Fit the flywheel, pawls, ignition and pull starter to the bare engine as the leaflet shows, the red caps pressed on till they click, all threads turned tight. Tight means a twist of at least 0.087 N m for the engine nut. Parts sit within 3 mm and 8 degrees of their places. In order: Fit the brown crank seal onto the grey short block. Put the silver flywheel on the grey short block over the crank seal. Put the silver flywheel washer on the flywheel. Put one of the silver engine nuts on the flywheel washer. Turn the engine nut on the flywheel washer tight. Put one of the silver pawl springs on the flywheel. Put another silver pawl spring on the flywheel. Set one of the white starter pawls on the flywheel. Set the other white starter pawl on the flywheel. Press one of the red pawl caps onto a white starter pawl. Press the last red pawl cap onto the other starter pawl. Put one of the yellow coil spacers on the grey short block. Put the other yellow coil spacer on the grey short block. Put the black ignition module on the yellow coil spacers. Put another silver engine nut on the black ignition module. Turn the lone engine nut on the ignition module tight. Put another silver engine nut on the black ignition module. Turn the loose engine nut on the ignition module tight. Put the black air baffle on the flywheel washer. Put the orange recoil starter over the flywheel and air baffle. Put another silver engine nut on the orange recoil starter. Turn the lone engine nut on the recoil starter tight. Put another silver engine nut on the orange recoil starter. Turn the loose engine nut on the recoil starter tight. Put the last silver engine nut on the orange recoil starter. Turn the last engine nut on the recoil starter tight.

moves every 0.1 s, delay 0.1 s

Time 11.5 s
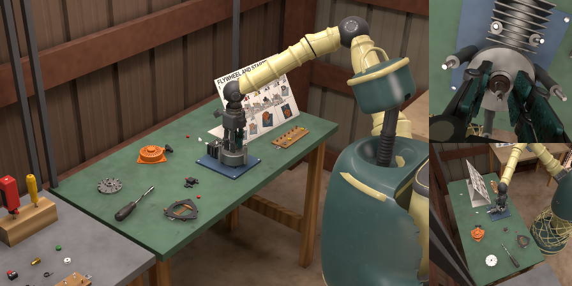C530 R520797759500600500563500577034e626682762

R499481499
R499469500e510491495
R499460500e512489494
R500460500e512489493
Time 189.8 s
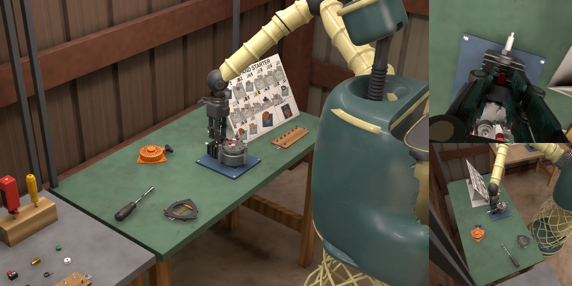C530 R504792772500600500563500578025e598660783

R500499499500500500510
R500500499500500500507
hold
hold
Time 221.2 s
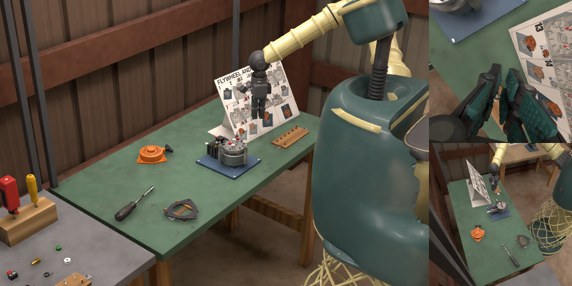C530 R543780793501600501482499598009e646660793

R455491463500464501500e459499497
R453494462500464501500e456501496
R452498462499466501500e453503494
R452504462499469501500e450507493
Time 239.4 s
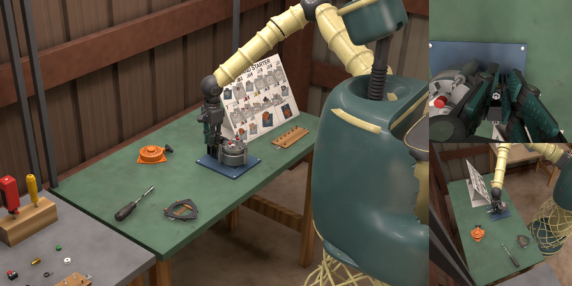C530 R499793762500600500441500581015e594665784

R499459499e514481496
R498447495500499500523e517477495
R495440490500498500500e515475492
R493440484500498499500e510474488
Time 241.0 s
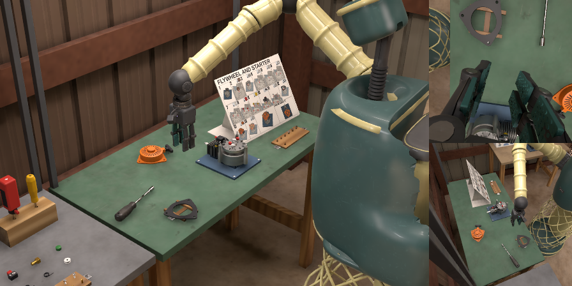C530 R473765701501600501430500572038e567648753

R485549464500497501500e462526478
R487552470500498501500e464529479
R490550479500498501500e471528484
R494546487e477527489
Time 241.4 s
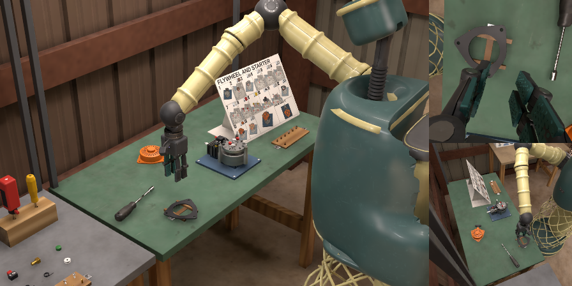C530 R466789685501600501427500569038e546662741

R498535494
R500525499
R500512501
hold
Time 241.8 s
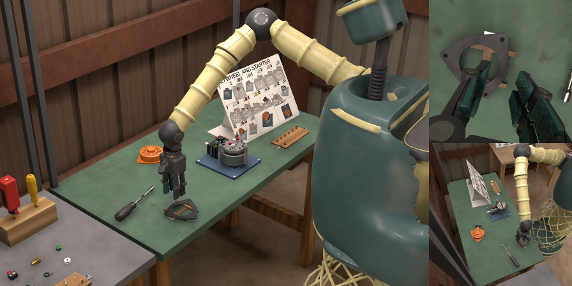C530 R465800683501600501427500568038e542668739

hold
hold
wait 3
R500500501
hold
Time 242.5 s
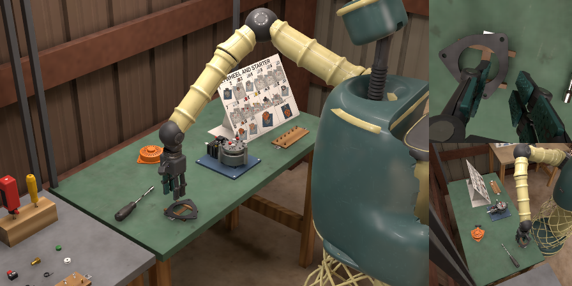C530 R465801684500600501427500568038e542668739

hold
hold
R501505499
R501510499
R500511499
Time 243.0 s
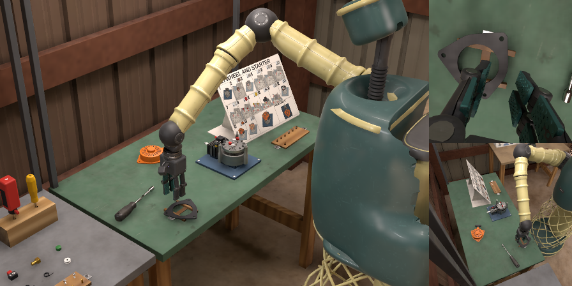C530 R466801684500600501427500568038e542669739

R499510499
R500511499499500500500
R501511499
R501511499
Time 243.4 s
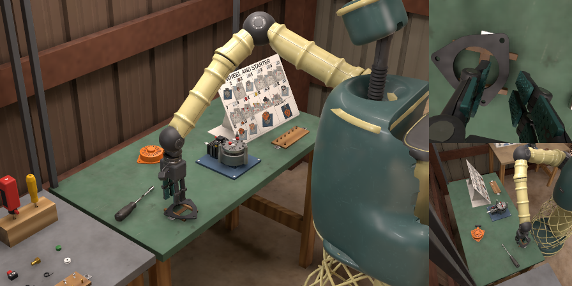C530 R465806684500600500427500568038e540672738

R500511499e497508500
R500511499e497508500
R500511500e496508499
R500507500
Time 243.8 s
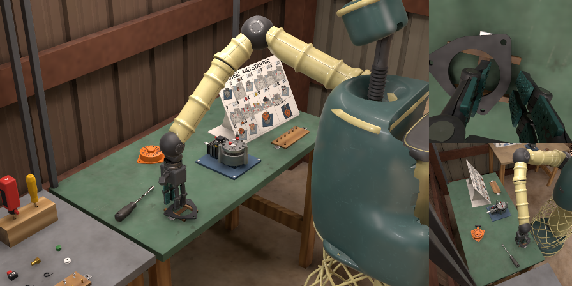C530 R466811683500600500427500568038e538675738

R500504500
hold
hold
hold
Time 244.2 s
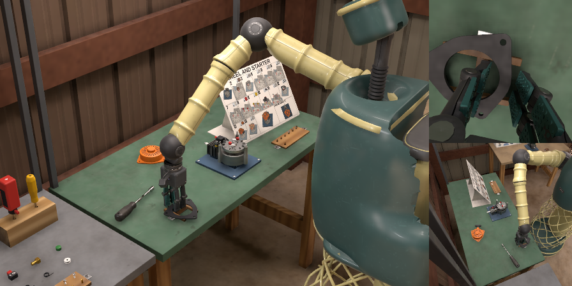C530 R465813683500600500427500568038e538676738

R500502500500500500482
hold
R501502499
hold
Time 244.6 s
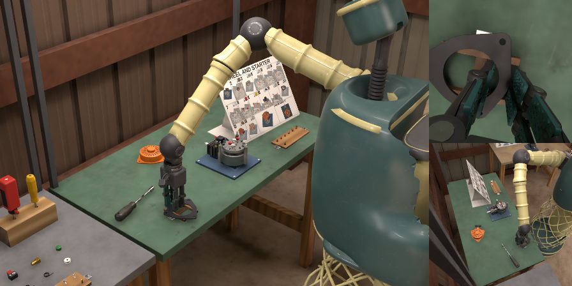C530 R465813684500600501427499568024e537676737

hold
R501502499499500499495
hold
R501501499
R501497499499501500500
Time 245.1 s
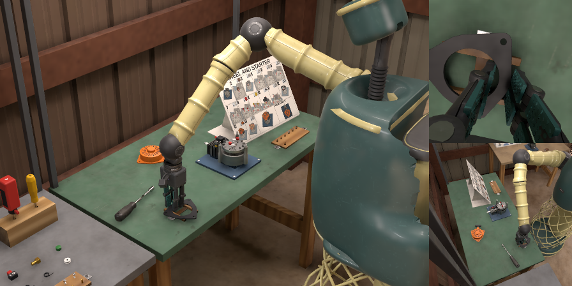C530 R465813684500600501427500568025e537676737

R501492499
R500487500
R500486500
R500489500
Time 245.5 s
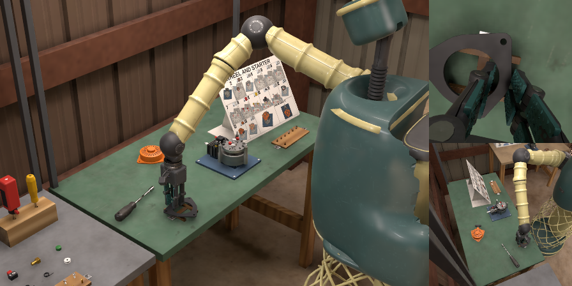C530 R466810683500600500427500569024e539674738

R500494500
hold
hold
hold
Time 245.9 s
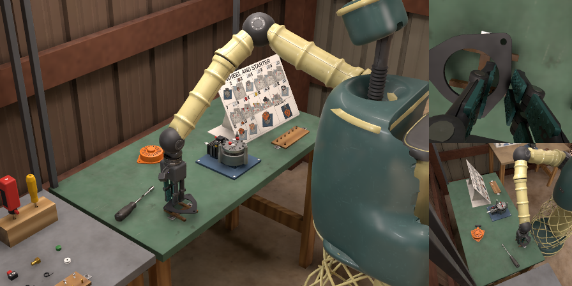C530 R465807684500600500427500569024e540672738

R502490503e505496505
R505480508500499500500e512488510
R512472520e521481518
R518469531500499500500e529478526
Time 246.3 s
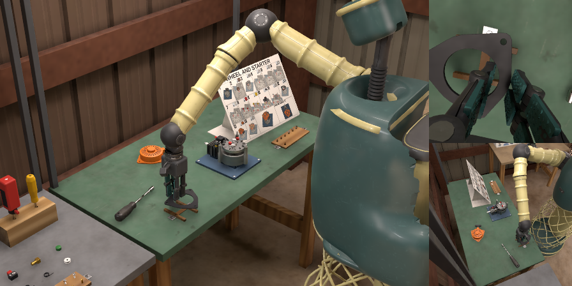C530 R467801686500600500427500568024e542669740

R523470539e536479532
R527473545500498499500e539481533
R528477547e541484533
R528479548500498499500e543487533
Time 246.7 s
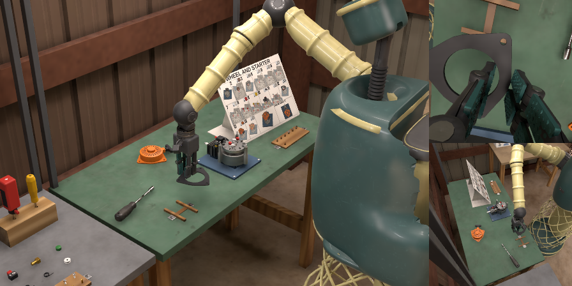C530 R477789704500600500425500566024e557660753

R529482549500498499500e544490532
R529483549500498499500e544492530
R529485550500498499500e545494528
R529487550500498499500e545496526
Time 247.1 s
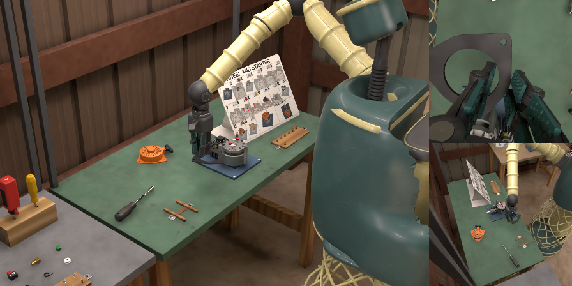C530 R490781726500600500423500564024e577655767

R530489550500498500500e545498525
R530491551501498500500e546500524
R529494550501498499500e543504521
R528498547e540506519
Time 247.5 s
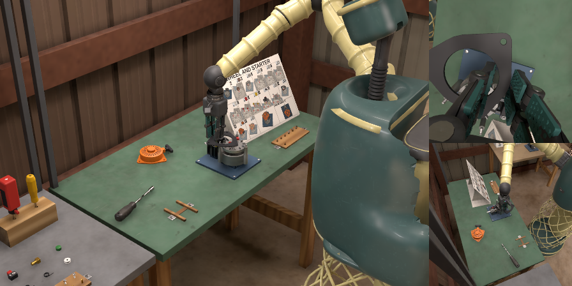C530 R503776748500600500421500562024e597654779

R523505539500499499500
R517512530
R509516516
R503516504501500500500
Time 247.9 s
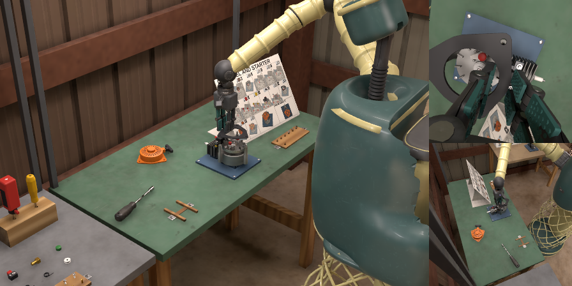C530 R512779764501600499420501561025e611657786

R499510499
R499502499
hold
hold
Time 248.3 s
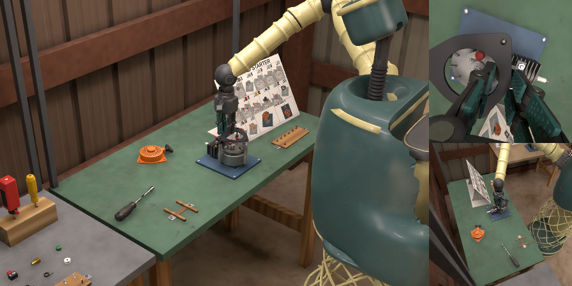C530 R512783765501600500420500561025e610659787

hold
R500501499
R500502499
R500503500
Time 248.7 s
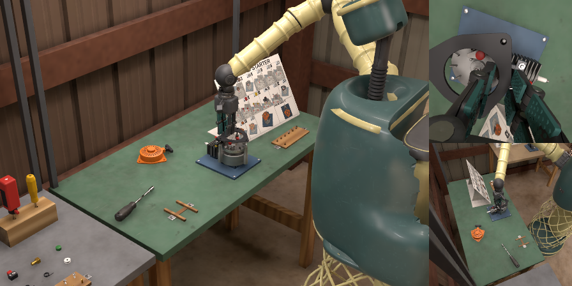C530 R512783765500600500420500561025e610659787

R499503500
R500503500
R500503500
R500503499e501504502
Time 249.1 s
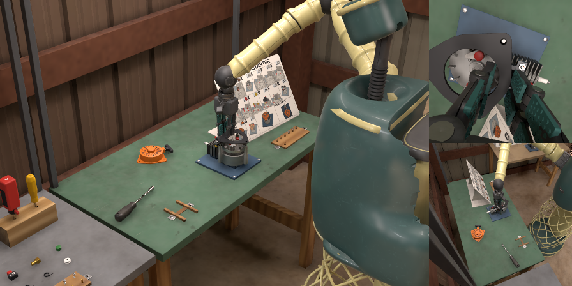C530 R512785765500600500420500561025e609659787

R500504499
R500505500
R500505500
R500505499
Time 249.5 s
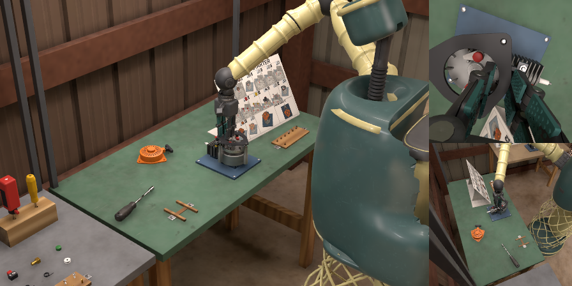C530 R512787765500600500420500561025e609661787

R500504499
R500504500
R500504500
hold
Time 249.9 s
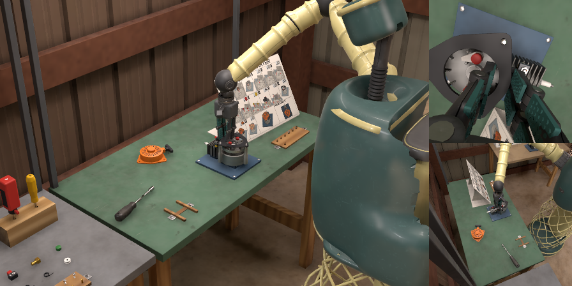C530 R512789765500600500420500561025e608662787

hold
R500501500500500501510
R500501500500500501506
hold
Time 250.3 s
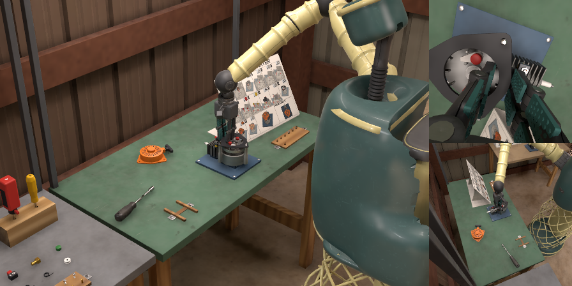C530 R512789765500600501420500561030e608662787

hold
hold
hold
R500498499
R500488499
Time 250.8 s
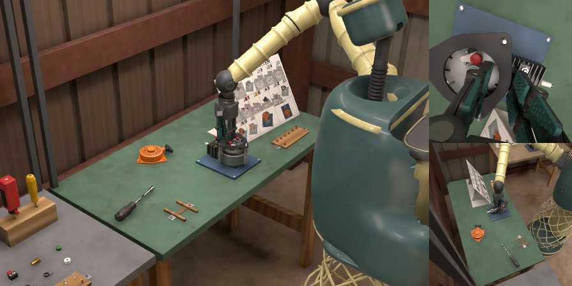C530 R512789765500600500420500561031e608662787

R497477500500503500500e507491498
R485470501500513500500e497488493
R471469503500524499519e484486487
R459478504500531499500e470489483
